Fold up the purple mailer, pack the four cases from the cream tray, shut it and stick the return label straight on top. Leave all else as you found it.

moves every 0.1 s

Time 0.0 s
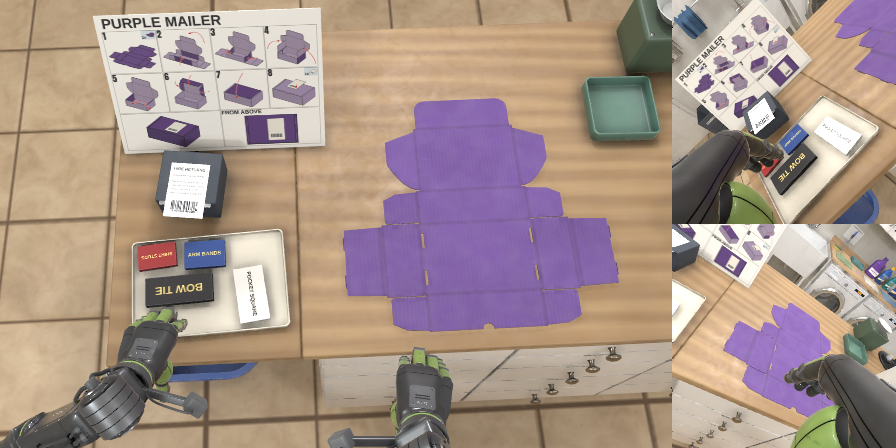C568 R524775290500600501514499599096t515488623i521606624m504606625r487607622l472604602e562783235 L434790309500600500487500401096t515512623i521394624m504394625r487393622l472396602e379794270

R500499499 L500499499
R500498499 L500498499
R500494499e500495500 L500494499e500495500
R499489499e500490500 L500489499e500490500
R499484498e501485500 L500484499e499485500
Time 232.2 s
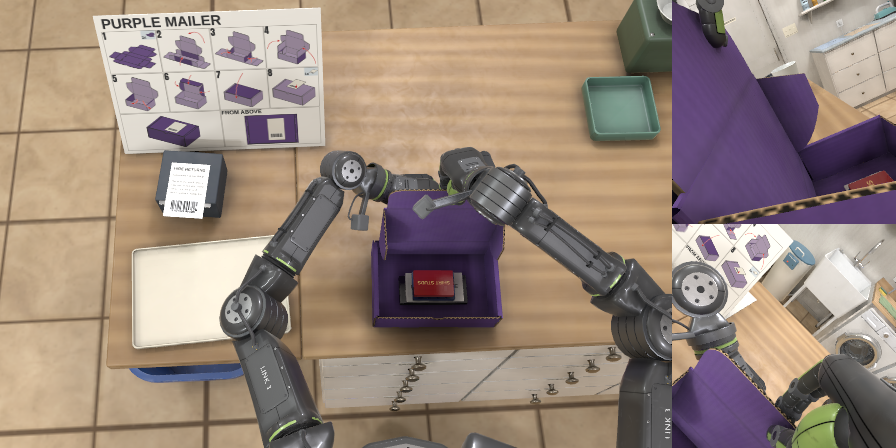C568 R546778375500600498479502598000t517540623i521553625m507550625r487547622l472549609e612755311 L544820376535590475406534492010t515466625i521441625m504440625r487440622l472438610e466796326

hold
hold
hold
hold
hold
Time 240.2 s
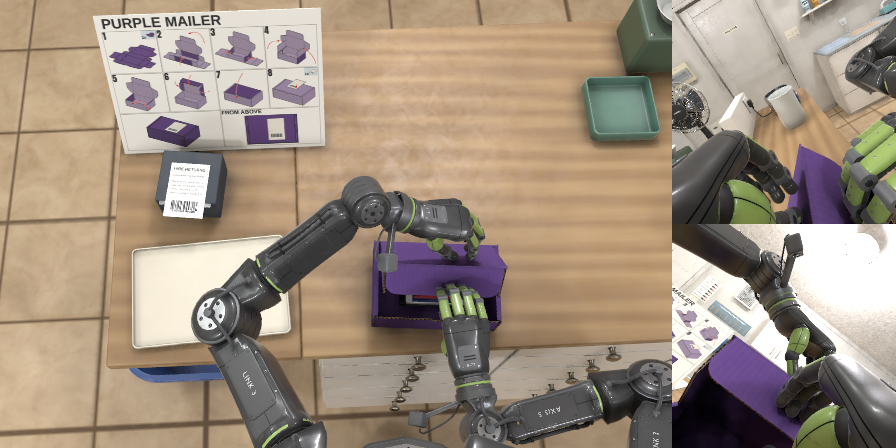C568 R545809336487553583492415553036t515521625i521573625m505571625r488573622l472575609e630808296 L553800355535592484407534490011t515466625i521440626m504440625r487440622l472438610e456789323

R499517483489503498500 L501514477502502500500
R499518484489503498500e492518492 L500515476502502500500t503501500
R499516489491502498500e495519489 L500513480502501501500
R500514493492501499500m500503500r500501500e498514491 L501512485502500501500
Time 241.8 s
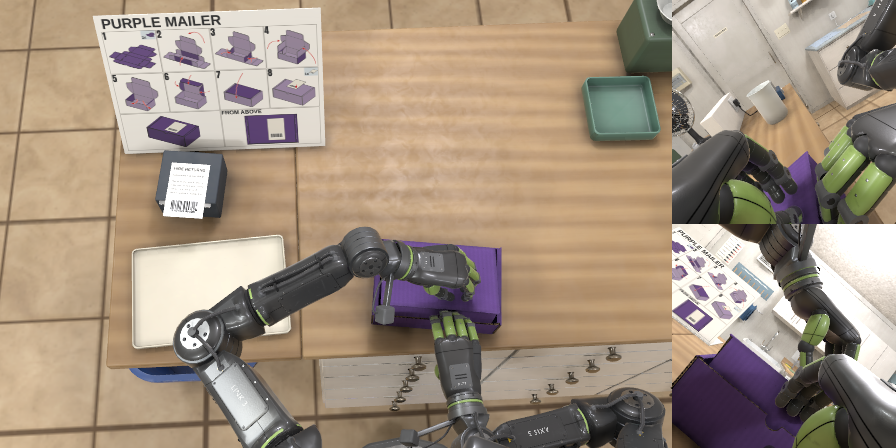C568 R545823327492571570492429570037t515521625i521573625m504573626r488573622l472575609e626822287 L553814342535593489406534494010t516465624i521440626m504440625r487440622l472438610e448795316

hold
R505495496494491498500 L496504498500501500500
R509492491488483496500 L492508497501503500500t502505501
R511491489486480496500m500503500e541471502 L491509498
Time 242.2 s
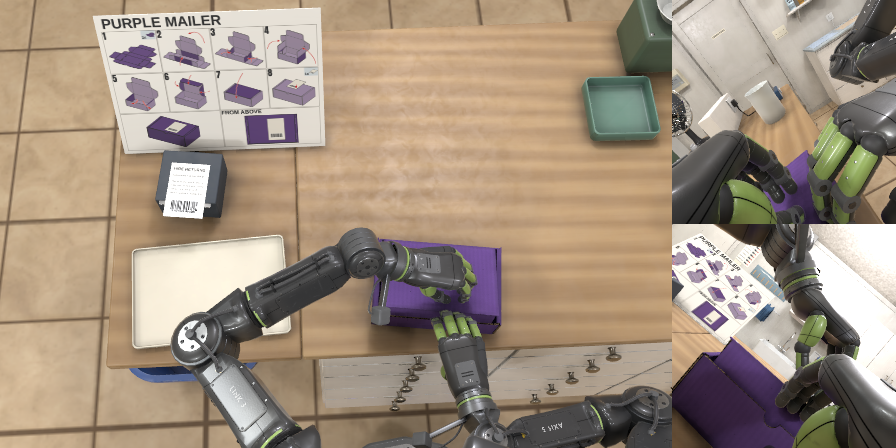C568 R546822326486577563481436574039t515521625i521573625m504577626r488573622l472575609e633818287 L551816341535593489406535496011t518466624i521440626m504440625r487440622l472438610e447796315

R511491488487479496500m500497499e542465501 L491509500501500501500
R515491488488478496500m500495499e547460494 L492509500t499503500
R520491490489478496500e553454487 L494510499501500500500t498502500
R528489492491477497500 L497510498502500500500
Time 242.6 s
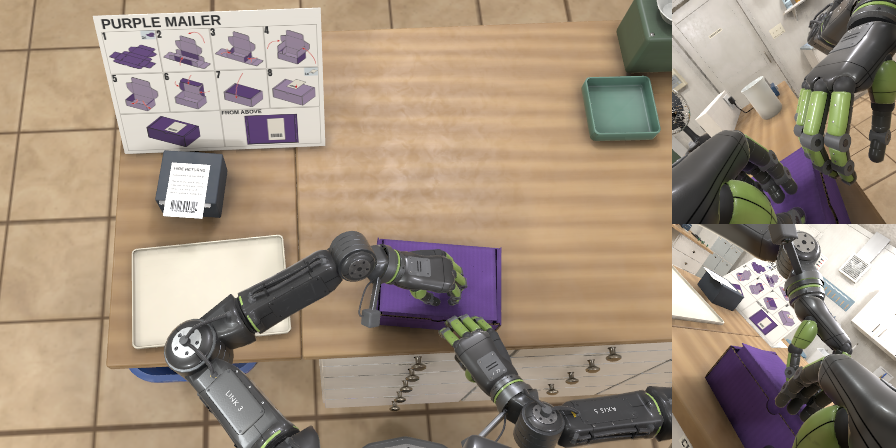C568 R551820320475587542452451573038t515521625i521573625m504574626r488573622l472575609e652802285 L547820341534593490406534497012t518467624i521440626m504440625r487440622l472438610e444797312

R534487493493477498500 L499510497t497502501
R541485496495481499500 L501509497501499500500
R544484501497485500500 L501508498t498501501
R539485505499489501500 L500505499t498500500
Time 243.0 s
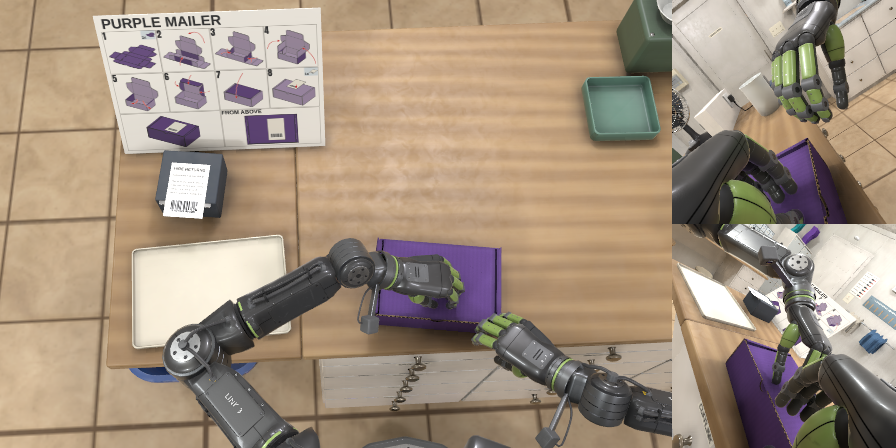C568 R567815318469591528431458559037t515521625i521573625m504573626r488573622l472575609e673779267 L547824341535594492406534496013t515468625i521440626m504440625r487440622l472438610e443798310

R532488506499492501500e516463469 Le501502500
R529490505499494501500e510468475 Le501502500
R521492504500496501500e506478482 Lt499501500
R510496502e503490492
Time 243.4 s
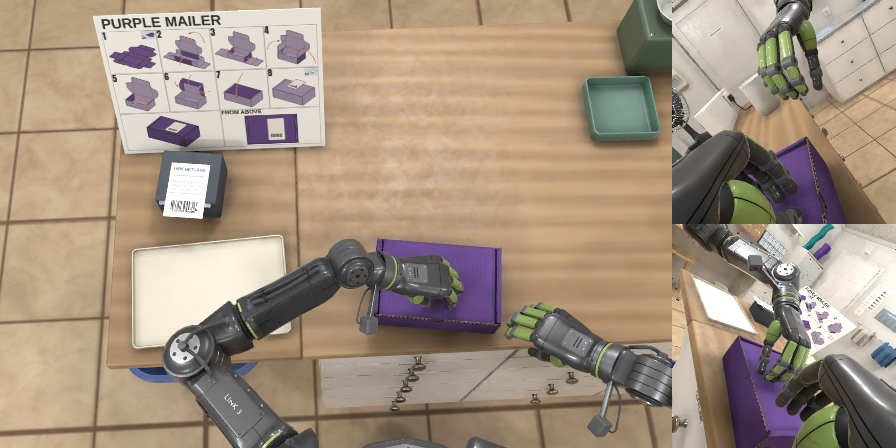C568 R579810320465590525426457552037t515521625i521573625m504573626r488573622l472575609e677767255 L547824341534594492406534496011t515466624i521440626m504440625r487440622l472438610e443798310

Re501497499
L501501499
hold
hold
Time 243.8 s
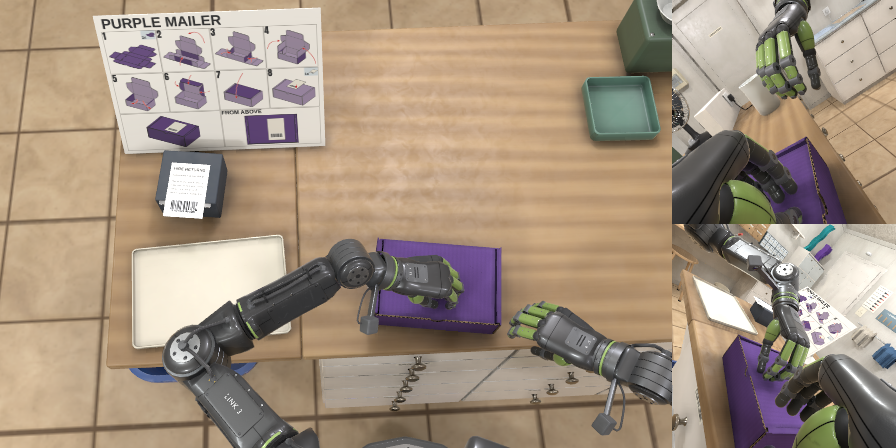C568 R580810320465591524426458552037t515521625i521573625m504573626r488573622l472575609e677766255 L547825341534594492406534496011t515466624i521440626m504440625r487440622l472438610e443798310

hold
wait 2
R508500509499497499500e499499502 L497490502501496499500t498509501i500493500m500493500r500492500l500493500e501501500
R517501520499495498500e499504503 L492479505501492499500t498514501i500490500m500490500r500490500l501492500e488487496
R522500526499494498500 L489471506501489498500t500510500r500491500l500492500
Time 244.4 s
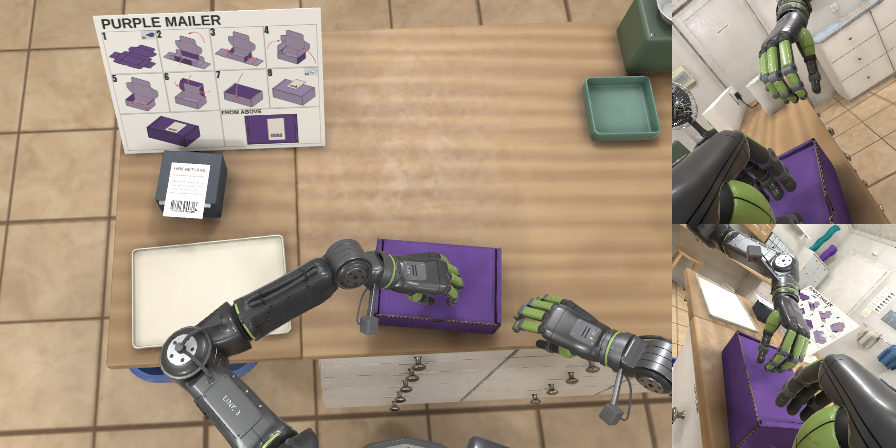C568 R584811325466591522423459550037t515521625i521573625m504573626r488573622l472575609e677767256 L546821342535593494407535491023t514473625i521435626m504435625r487434622l473433610e441796309

R525500528499493498500 L487466507501488497500t501504499l500495499
R527501531499492497500 L488468506500489498500
R528501533499491497500 L492480504500493499500t501499500
R528500534499491497500 Ll500499500
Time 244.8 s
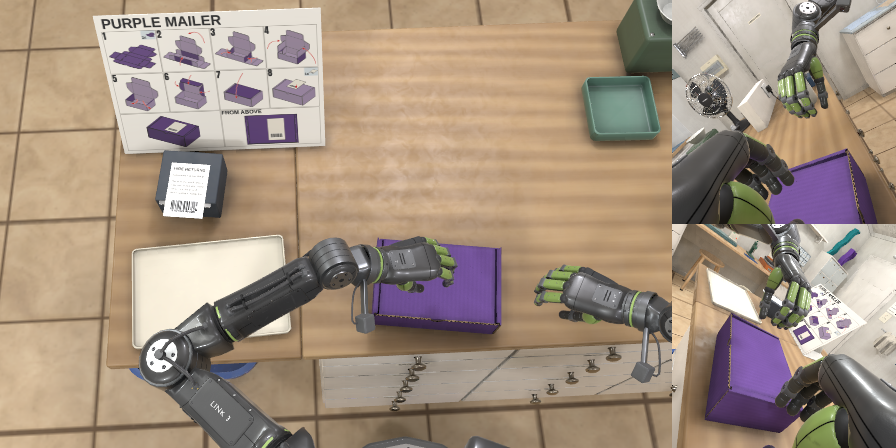C568 R596812338468593517417464542037t515521625i521573625m504573626r488573622l472575609e676771261 L541809345538592501410537477032t514477624i521430626m504430625r487430622l473428609e436789307

R529500535499492497500
R530501535499493497500e487502527
R530501534499493496500e484500530
R529500534499492496500e480499533 L500498498
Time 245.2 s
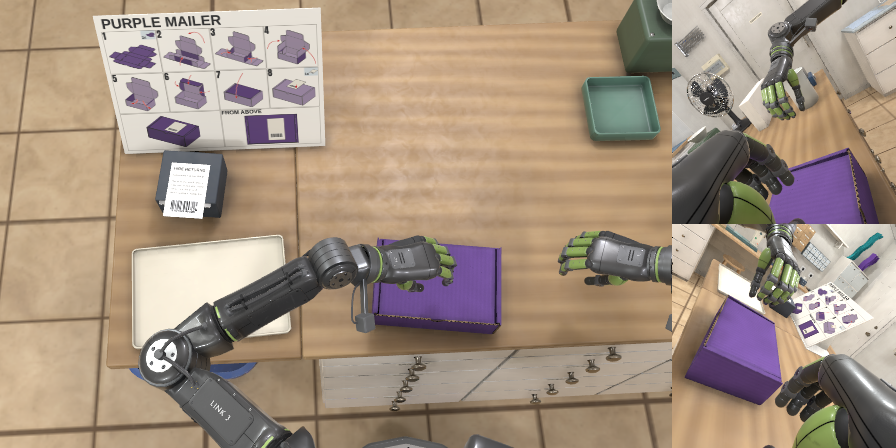C568 R609813353471595511411469533037t515521625i521573625m504573626r488573622l472575609e670773272 L541809345538592501410537477031t515477625i521430626m504430625r487430622l473427609e436789307

R529500535499492496500
R526500531500494496500
R515500517500497497500
hold
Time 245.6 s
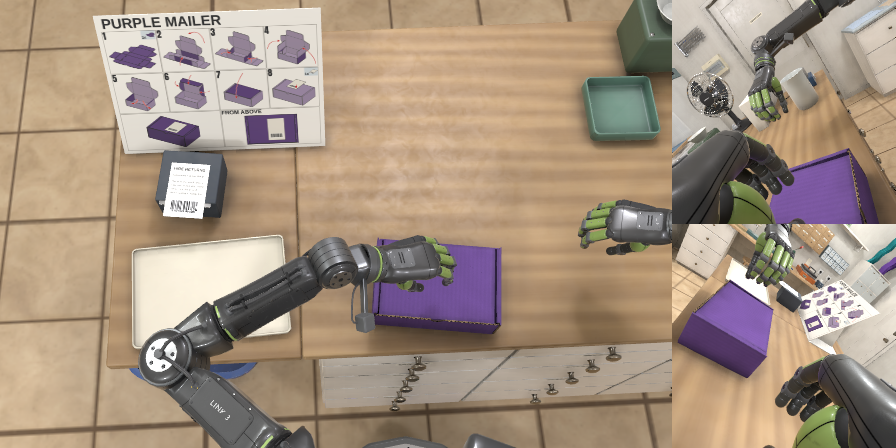C568 R619814365474596507407473525037t515521625i521573625m504573626r488573622l472575609e662773285 L541809346538592501410537477031t515477625i521430626m504430625r487430622l473427609e436789307

hold
hold
hold
hold
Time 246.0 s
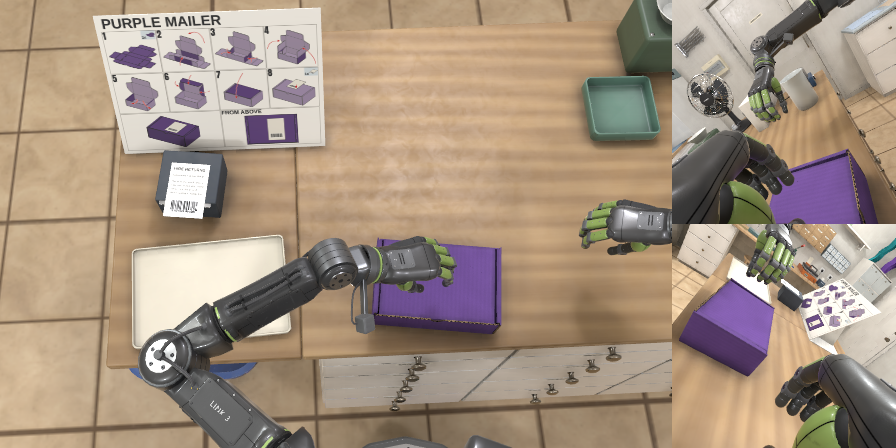C568 R619814365475597507407474525037t515521625i521573625m504573626r488573622l472575609e662773285 L541809345538592501410537477031t515477625i521430626m504430625r487430622l473427609e436789307

R500499500 L500500501
hold
hold
hold
Li500499500
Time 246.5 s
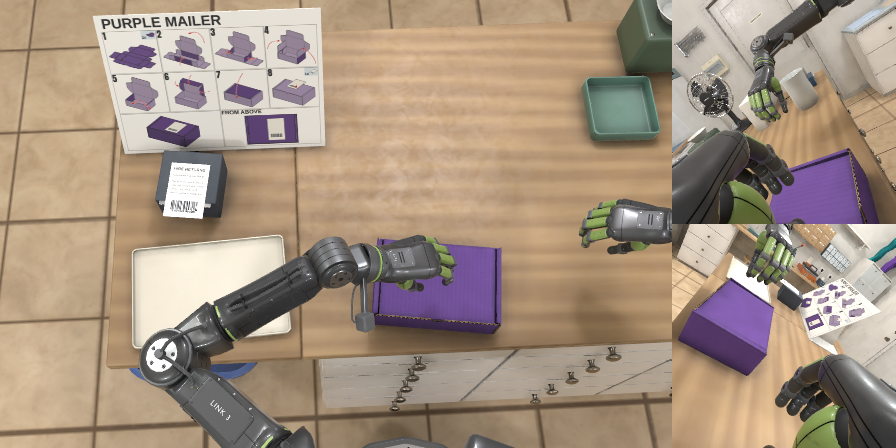C568 R619814365475597507407474525037t515521625i521573625m504573626r488573622l472575609e662773285 L541809346538592501410537477031t515477625i521430626m504430625r487430622l473427609e436790307

L499499499t500505501i500493502m500496501r500502499
Lt500517502i501483502m501486502r501516490l502509498
Lt500528500i502472500m502474501r502527473l504524487
Lt500530497i502473497m502471499r503527455l507534466
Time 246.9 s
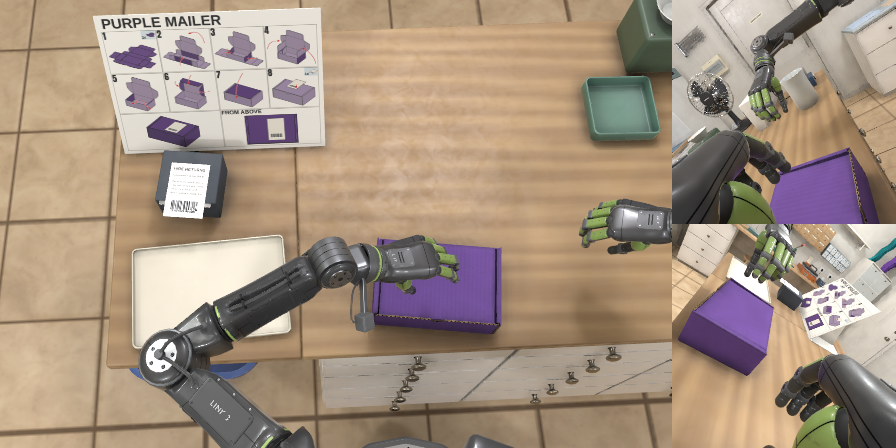C568 R619814365475597507407474525037t515521625i521573625m504573626r488573622l472575609e662773285 L541809346538592501410537477072t515497626i523408627m505412627r489452604l476444602e436790307

Lm502476498r502513458l504524457
Li501491497m501487498r501503472l502509465
Li500496499l500500483
Li500498500r500500496
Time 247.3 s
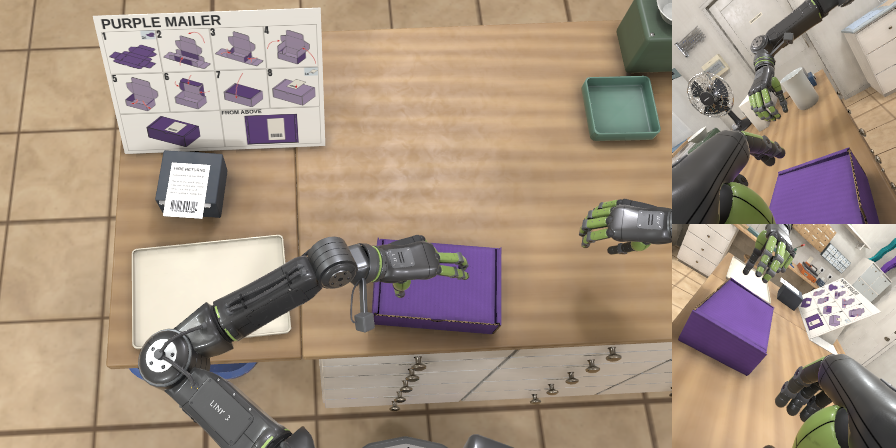C568 R619814365475597507407474525037t515521625i521573625m504573626r488573622l472575609e662773285 L541809346538592501410537477096t515511623i524394624m506394625r490460567l479461561e436789307

Ll500500498
Lr500500499
Rt504502500i500504501
Rt528514498i501520500m500512502r500505501l500501500
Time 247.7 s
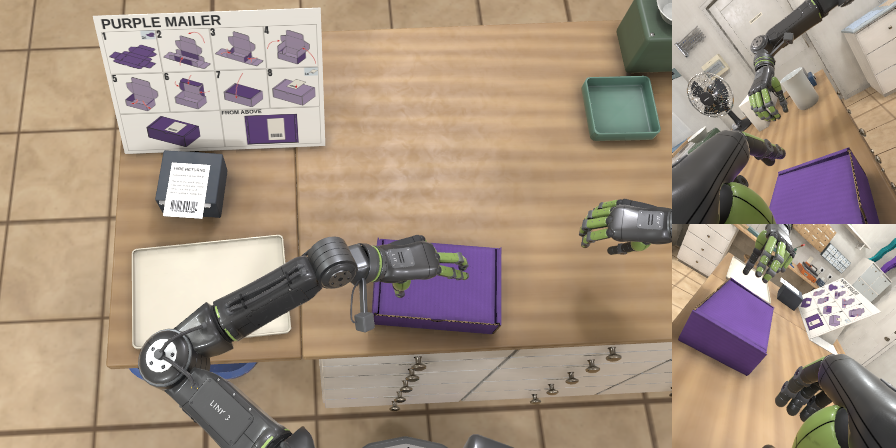C568 R619814365475597507407474525038t517522625i521575626m504573626r488573622l472575609e662773285 L541809346538592501410537477096t515512623i523395625m506394625r490460566l479461560e436789307

Rt548536486i503542493m500532503r498525501l497509499
Rt549555469i505559477m500565488r497546494l494521495
Rt523564456i504546477m500565477r496559480l490536486
Rt494553460i503526482m501547473r496546476l491537479
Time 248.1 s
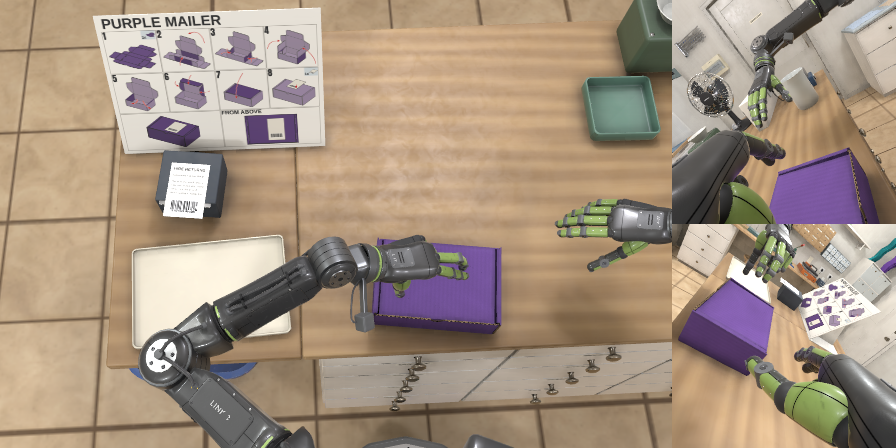C568 R619814365475597507407474525041t572582590i526635606m504642613r484627612l464603602e662773285 L541809346538592501410537477096t515512623i523395625m506394625r490460566l479461560e436789307

Rt485532476i501509492l494526481
Rt489512491i501502498m500505495l498512489
Rt497497505i501493506m500481514r500493506l499502498
Rt493488514i502482514m500423521r503446522l503477515
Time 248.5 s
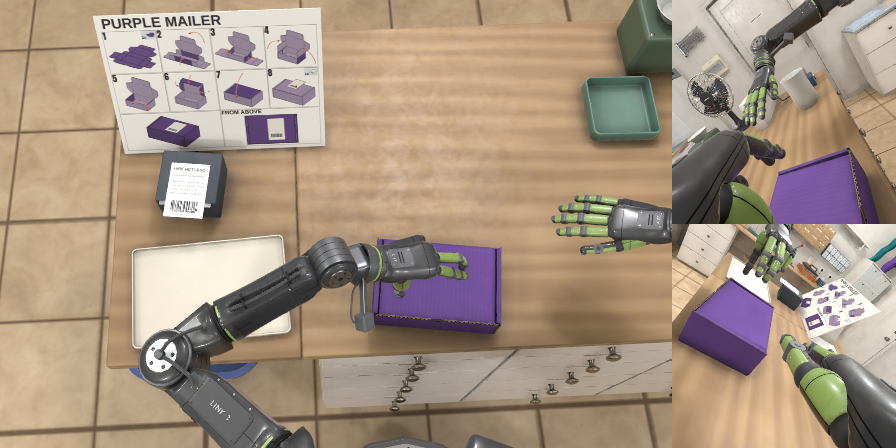C568 R619814365475597507407474525023t557601578i527636605m504642612r482638604l460621588e662773285 L541809346538592501410537477096t515512623i523395625m506394625r490460566l479461560e436790307

Rt486482518i502478516m501392485r507403498l511433511
Rt478480516i502482511m501412449r507408456l516418479
Rt481486508m501459445r508447441l512441453
Rt489493503i500492504r503489460l507478458
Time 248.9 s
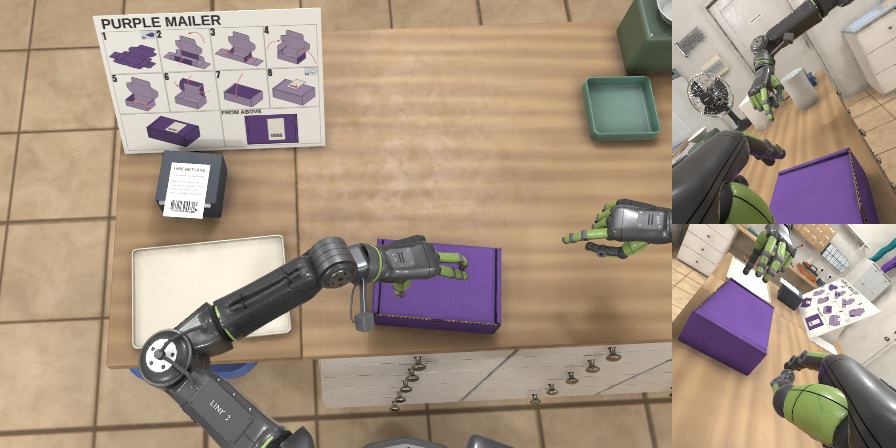C568 R619814365475597507407474525000t535580596i529615619m505539571r491537568l476536566e662773285 L541809346538592501410537477096t515512623i523395625m506394625r490460566l479461560e436790307

Rt496498498r499499488l504499481
Rt500498500m500501494r499501494l502501495
Rl501501497
Rt500499500r500501497l500501498
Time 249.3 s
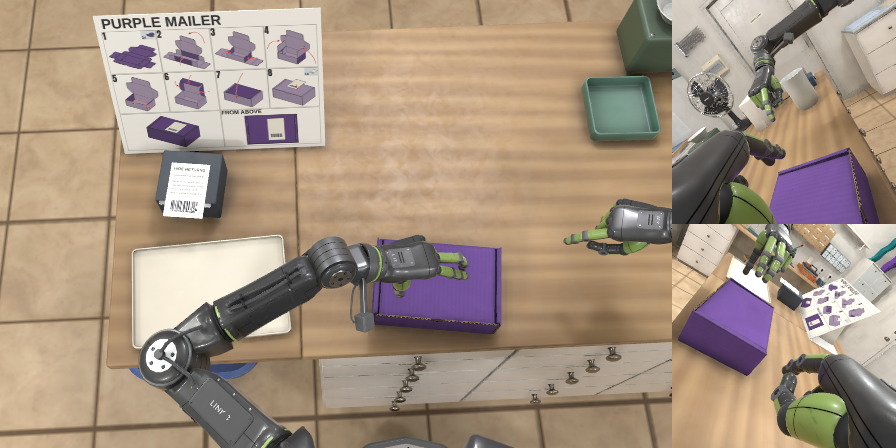C568 R619814365475597507407474525000t534578595i529610621m505540564r490538559l478537555e662773285 L541809346538592501410537477096t515512623i523395625m506394625r490460566l479461560e436790307

B498506500
B495518499
B491532498
B487543497
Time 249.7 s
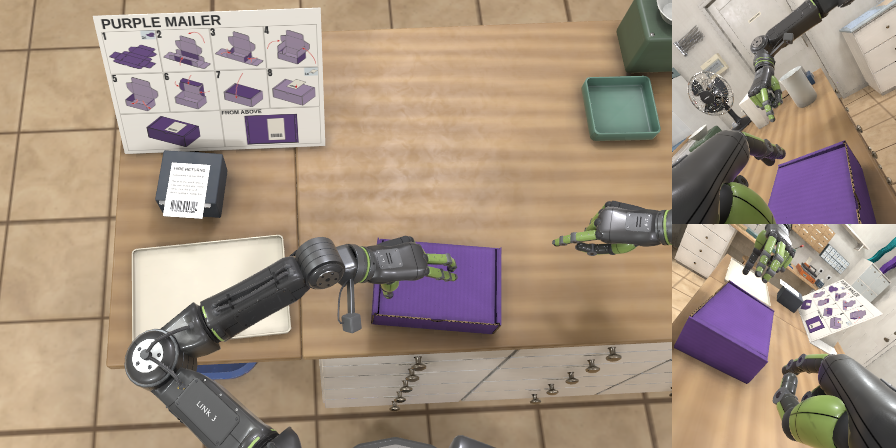C568 R612814364475596507407474526000t533578594i529610621m505540564r490538559l478537555e654773284 L533809345538593500410537478096t515512623i523395625m506394625r490460566l479461560e429789306

B485550497
B485552497
B486548498
R504501500500500501500 B488539498
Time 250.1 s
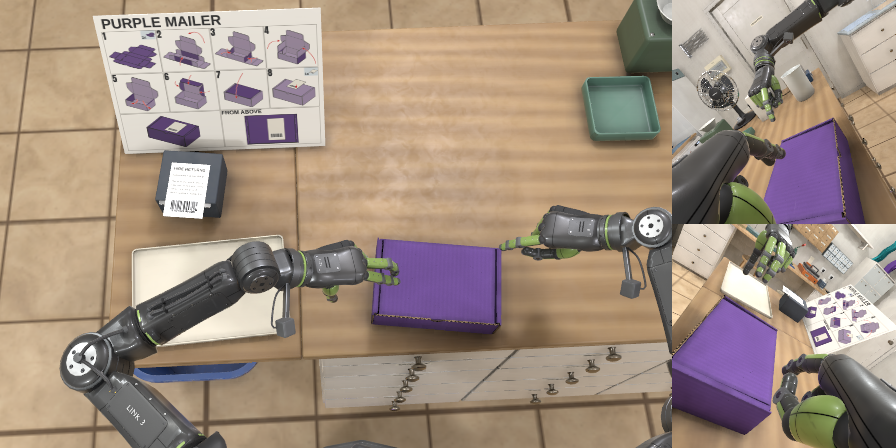C568 R588813362476597507407475526000t533578594i529610621m505540564r490538559l478537555e632773281 L509809344539592500410538478096t515512623i523395625m506394625r490460566l479461560e407789306

B492527498
B496513499
hold
hold
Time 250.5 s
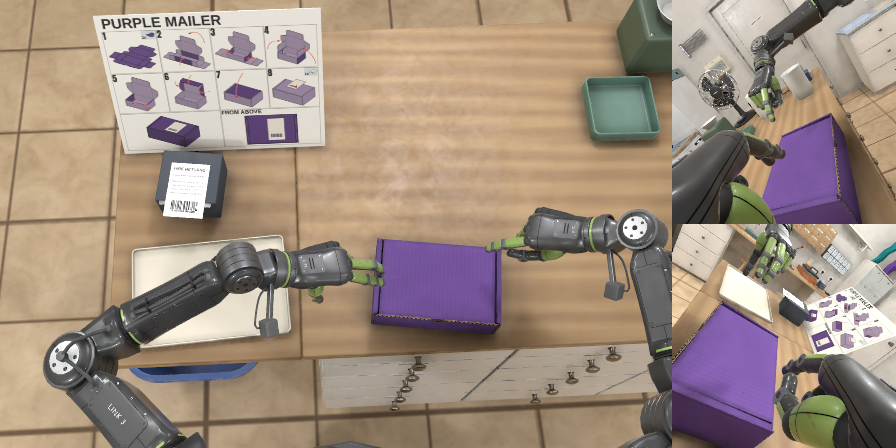C568 R584814362475596507407474526000t533578594i529610621m505540564r490538559l478537555e625773281 L505809343538592500410537479096t515512623i523395625m506394625r490460566l479461560e400790307

hold
hold
hold
hold
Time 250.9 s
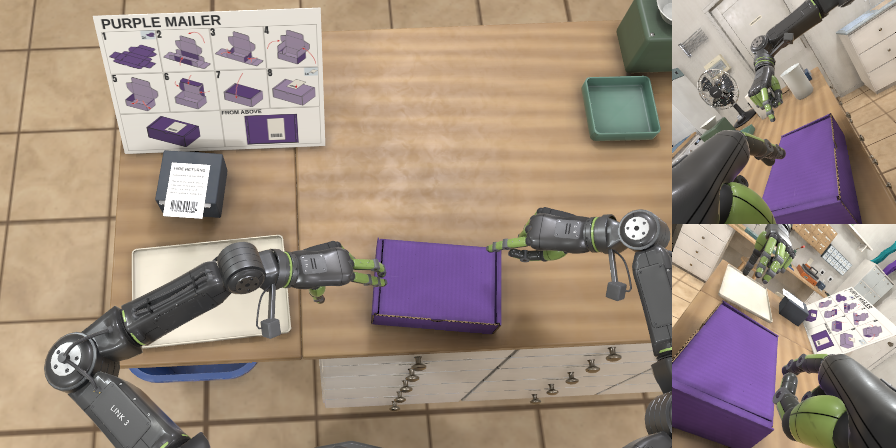C568 R584814362475597507407474526000t533578594i529610621m505540564r490538559l478537555e625773281 L505809343538592500410537479096t515512623i523395625m506394625r490460566l479461560e400789306

hold
hold
L501499499
hold
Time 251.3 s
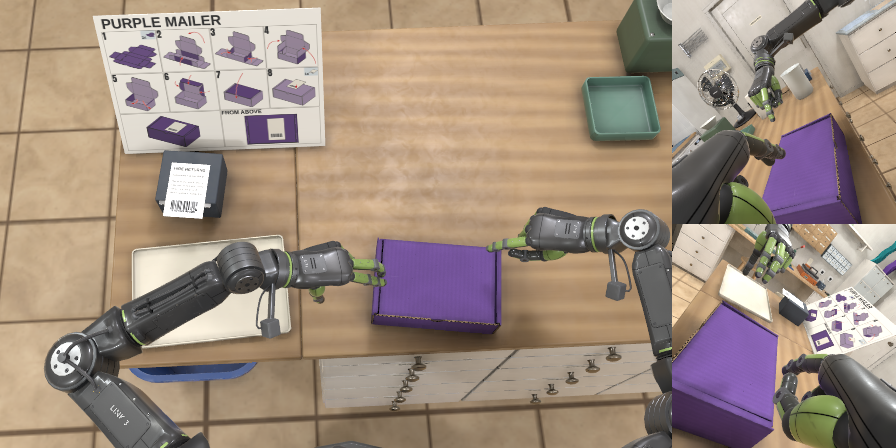C568 R584814362475596507407474526000t533578594i529610621m505540564r490538559l478537555e625773281 L505809343538592500410537479096t515512623i523395625m506394625r490460566l479461560e400790306

hold
L499499501500499499500
L498498507500496498500
L496497515500491496500e499505497
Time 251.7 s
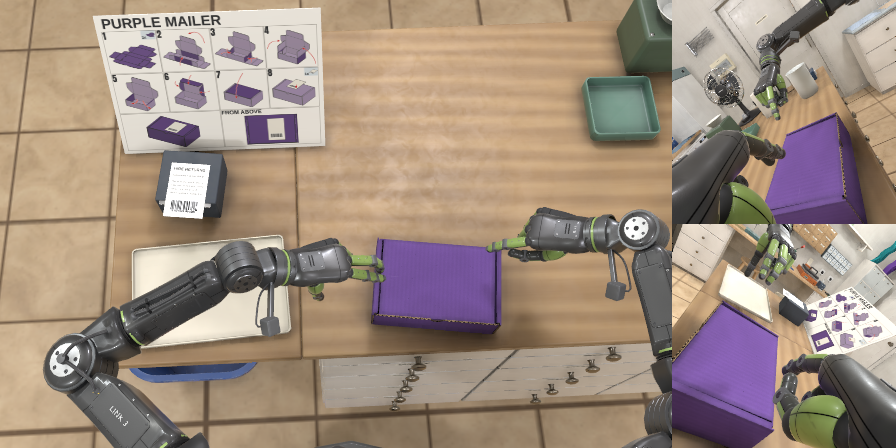C568 R584814362475597507407474526000t533578594i529610621m505540564r490538559l478537555e625773281 L505809346540592502411539475096t515512623i523395625m506394625r490460566l479461560e399790305

L494497523500487494500e499508495
L490497531499484492500e499510494
L484495538500481490500e497509492
L478495543500478488500e495510489
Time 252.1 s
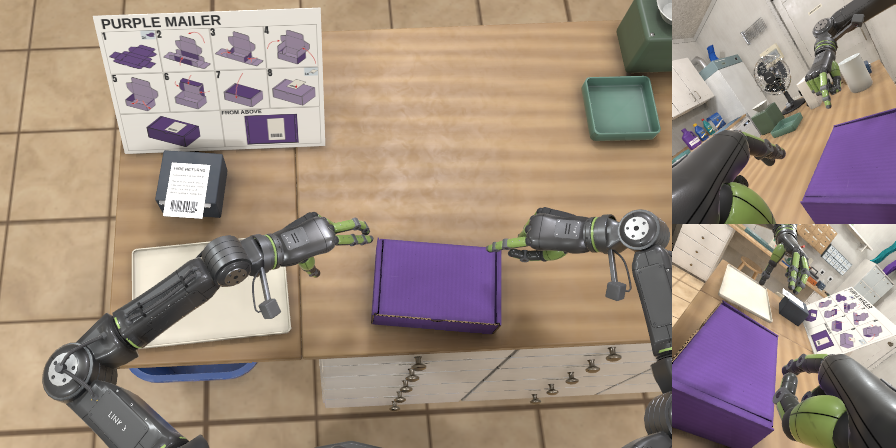C568 R584814362475596507407474526000t533578594i529610621m505540564r490538559l478537555e625773281 L500807361550586512426549454096t515512623i523395625m506394625r490460566l479461560e398793302

L470493546501475486500e495511487
L461493548502474485500e495512485
L453493547504474484500e494512483
L445493544505474483500e494511482
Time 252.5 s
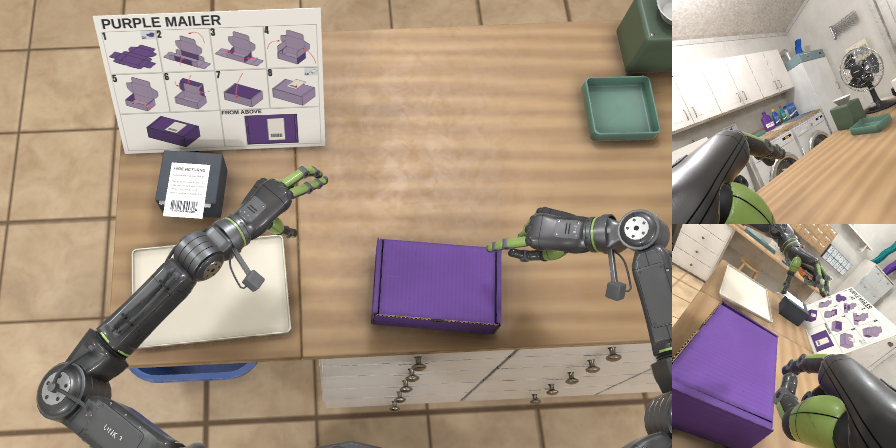C568 R584814362475596507407474526000t533578594i529610621m505540564r490538559l478537555e625773281 L483804383559572536462564434096t515512623i523395625m506394625r490460566l479461560e395798296

L437492539507475483500e493511480
L431492532509478484500e493510479
L429492523510481486500e493508478
L429492514512484488500e493506478
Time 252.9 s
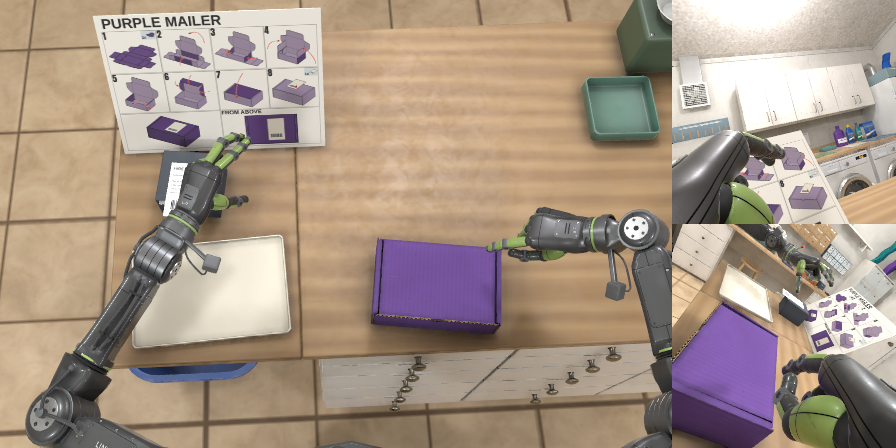C568 R584814362475596507407474526000t533578594i529610621m505540564r490538559l478537555e625773281 L454800397559552562499577437096t515512623i523395625m506394625r490460566l479461560e391800286

L432492504512488490500e493505478
L437494496512492492500e494505478
L444495489511496495500e494501479
L451497483509499498500e493498480
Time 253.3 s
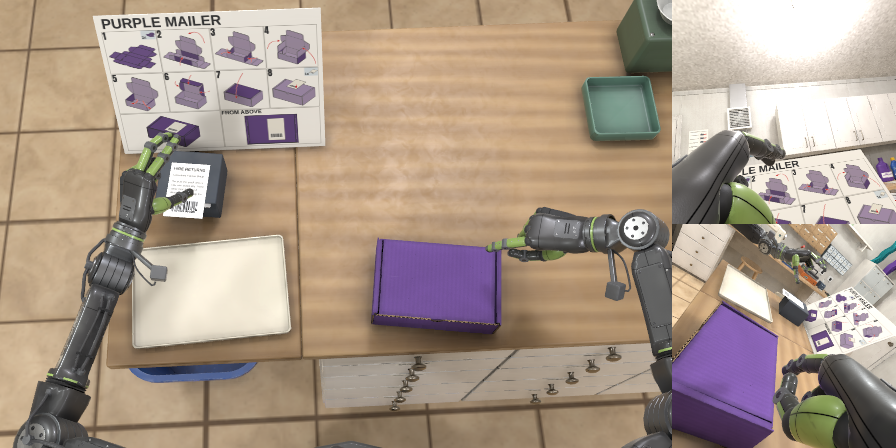C568 R584814362475597507407474526000t533578594i529610621m505540564r490538559l478537555e625773281 L428797396557534575512586451096t515512623i523395625m506394625r490460566l479461560e388801277

L459499479506503500500e494497482
L466501476504505501500e494496483
L472503475502507502500e495495486
L477505476500508502500e495493488
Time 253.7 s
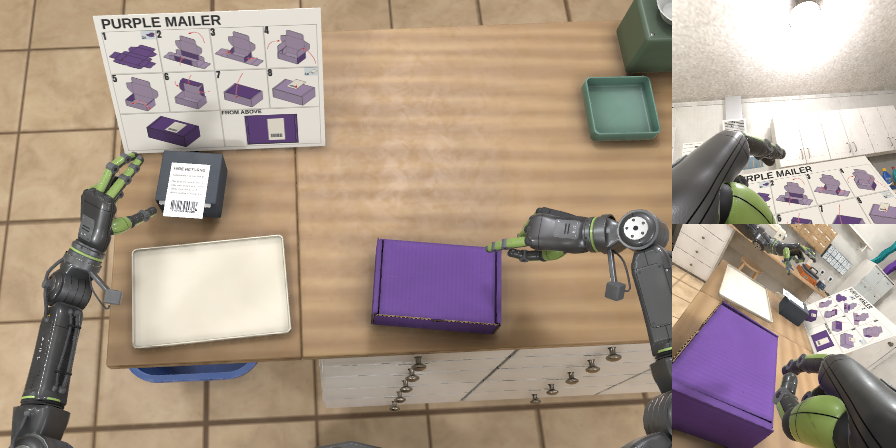C568 R584814362475597507407474526000t533578594i529610621m505540564r490538559l478537555e625773281 L413798386562532571507589454096t515512623i523395625m506394625r490460566l479461560e385799269

L482506477498508503500e495491490
L486507478497508503500e496493491
L489506481496507503500e497494493
L491505484496506502500e498495495
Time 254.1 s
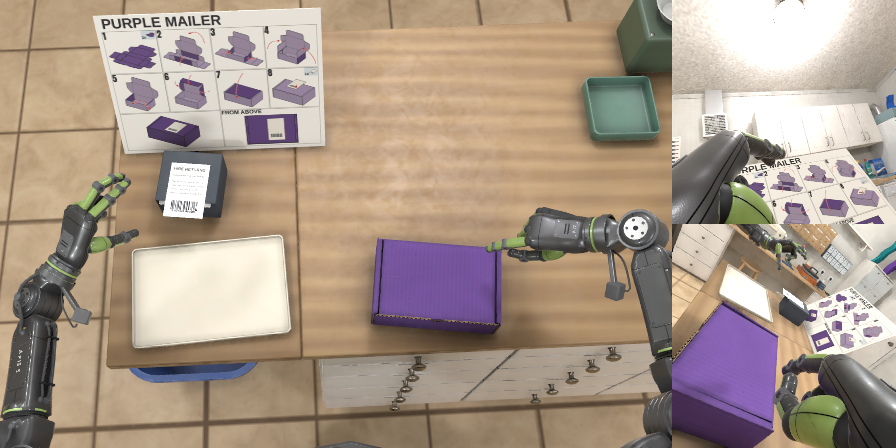C568 R584814362475597507407474526000t533578594i529610621m505540564r490538559l478537555e625773281 L407802378568538563498586450096t515512623i523395625m506394625r490460566l479461560e383796265

L494504488497505502500e498494498
L496503492498503501500e499497499
L499500495
hold
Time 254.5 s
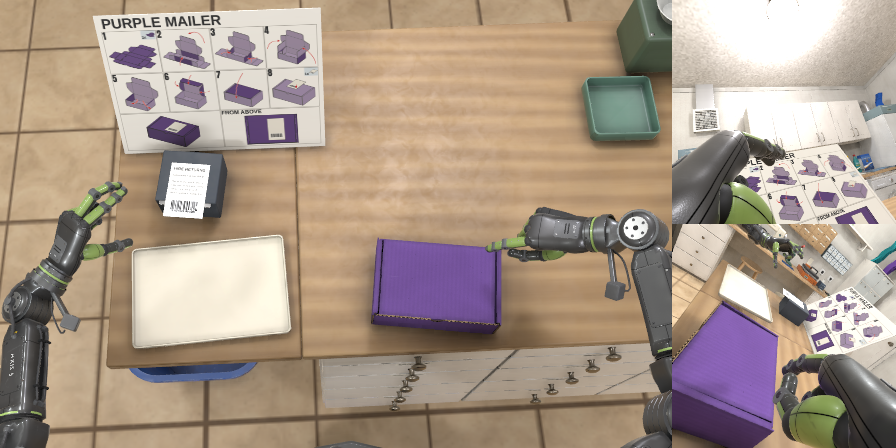C568 R584814362475597507407474526000t533578594i529610621m505540564r490538559l478537555e625773281 L406804375570540559496585448096t515512623i523395625m506394625r490460566l479461560e382795263

hold
hold
L501498499
hold
L502497498
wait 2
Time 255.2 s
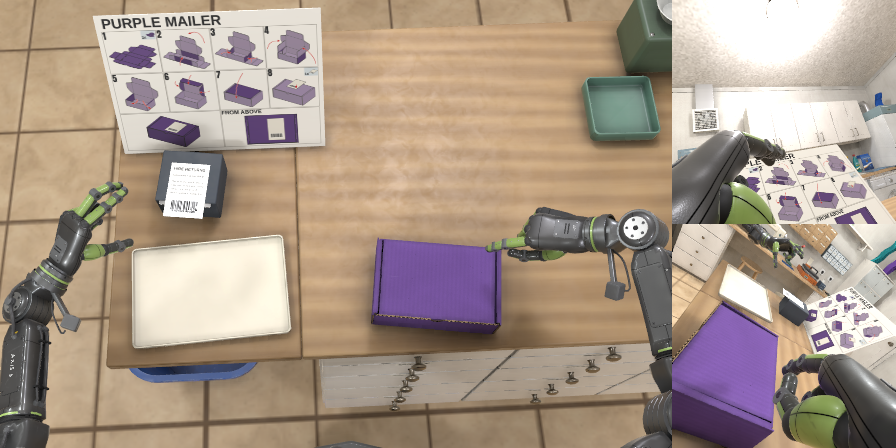C568 R584814362475597507407474526000t533578594i529610621m505540564r490538559l478537555e625773281 L406803375570540559496585447096t515512623i523395625m506394625r490460566l479461560e382795263

hold
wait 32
L502502499t500494501i500504500m500504500
L503506499t500483501i500512500m500512500
L503508499t500483501i500511500m500513500
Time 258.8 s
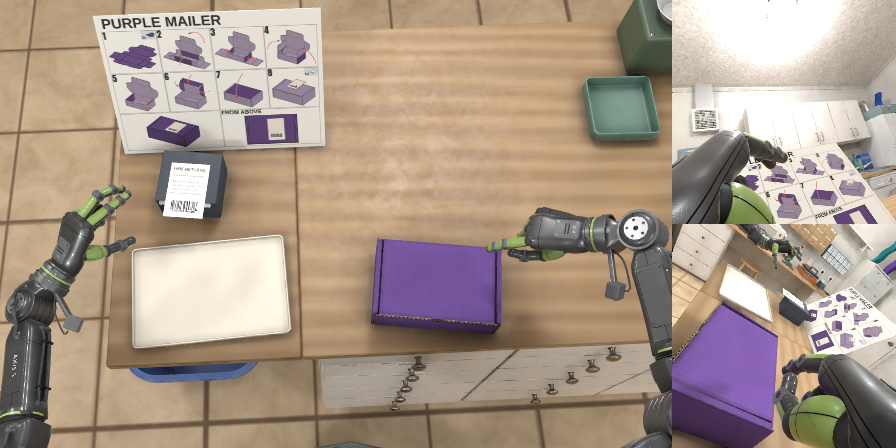C568 R584814362475597507407474526000t533578594i529610621m505540564r490538559l478537555e625773281 L407805375570540559496585447084t515501624i523404627m506401625r490460566l479461560e383796263

L503508500t500486500i500507499m500512500
L503508500t500486500i501509499m500512500
L503507500t500484500i501512500m500512500
L503507500499500501500t500484500i500512500m500512500
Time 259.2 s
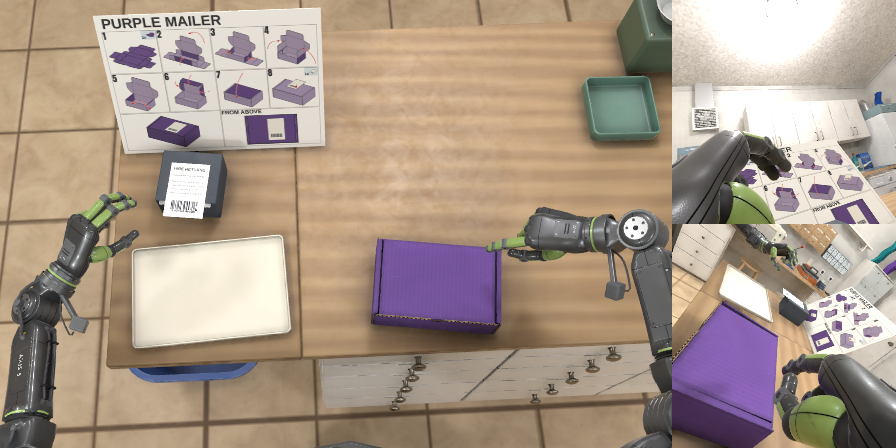C568 R584814362475597507407474526000t533578594i529610621m505540564r490538559l478537555e625773281 L407809376570540559496585447052t515483624i524417625m506416625r490460566l479461560e384798264

L503508500t500489500i500512500m500512500
L503508499t500493500i500512500m500512500
L504508499t500499500i500512500m500511500
L503507500t500499500i500505500m500505500
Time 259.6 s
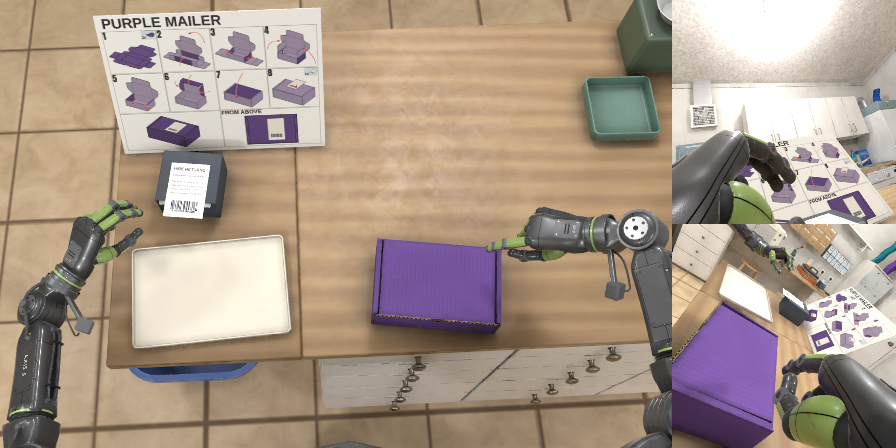C568 R584814362475597507407474526000t533578594i529610621m505540564r490538559l478537555e625773281 L409813376570541559495585447030t515475624i524431625m506430625r490460566l479461560e384799265

L503507500t500501500i499500500m500501500
L503508500t501495499i500501499m500501499r500500499l500500499
L504508500t500498500i500502500m500502500r499500500l501500500
L504507501t500498500m500502500r500500499l500500499
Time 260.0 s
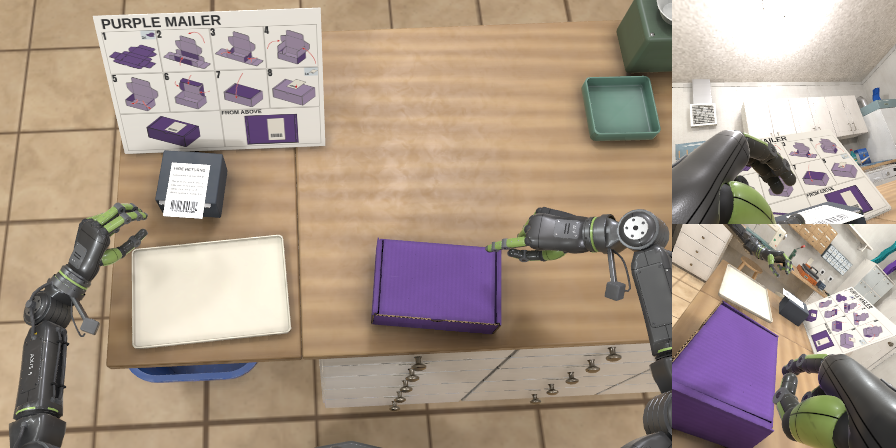C568 R584814362475597507407474526000t533578594i529610621m505540564r490538559l478537555e625773281 L410817377570541559495585447026t515473624i524432625m506432625r490460566l479461559e385802266

L504506501t500496500i500503500m500503500r500500497l501500498
L504507502t500499500i500501500m500501500r500500501l500499500
L505508502t500501500l500500501
L506507503i500499500r500500502
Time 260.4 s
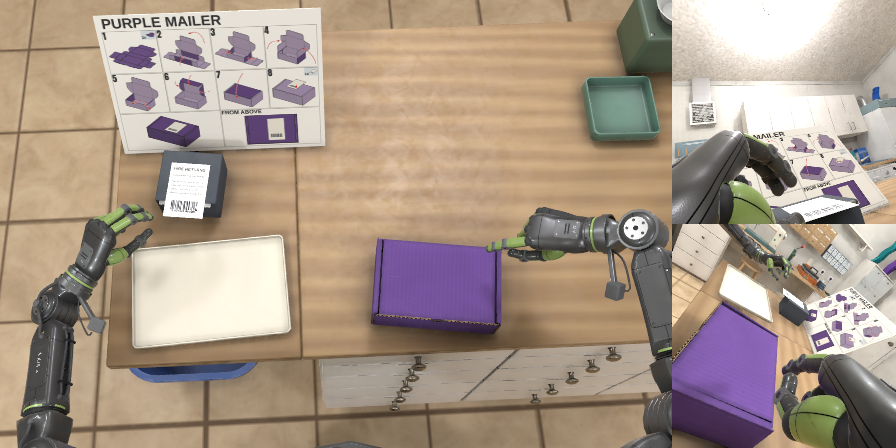C568 R584814362475597507407474526000t533578594i529610621m505540564r490538559l478537555e625773281 L411821378570541559495584447024t515472624i524434625m506433625r490460566l479461559e387804268

L507507503m500499500
L507507504
L507506504
L507505504
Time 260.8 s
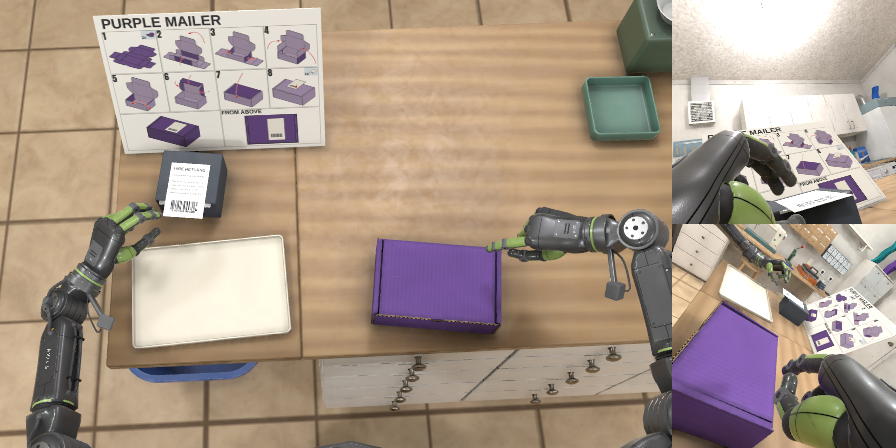C568 R584814362475597507407474526000t533578594i529610621m505540564r490538559l478537555e625773281 L414824381570541559495585447026t515473624i524433625m506433625r490460566l478461560e389807270

L508504505
L509503506t500496500i500502500m500502500r500500499l501500499
L511503507t500501500i500499500m500499500r500499500l501500500
L512501508t500497500i500501500m500502500r500500499l500500499
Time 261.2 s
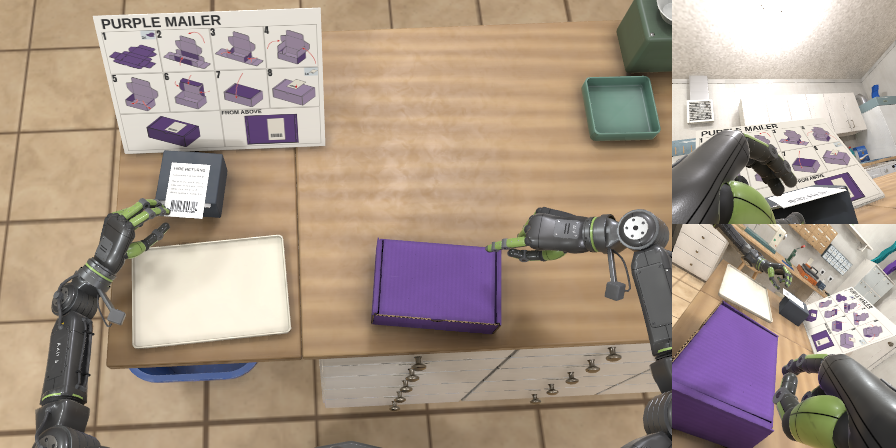C568 R584814362475597507407474526000t533578594i529610621m505540564r490538559l478537555e625773281 L418827384570541559495584447024t515472624i524433625m506433625r490460566l479461559e391809273

L512500509t500501500i500499500m500499500r500500501l500500501
L512500509t500496500i500502500m500502500r500500499l500500499
L511500508t501494498i500503499m500503499r500500497l501500497
L507499504l501500497
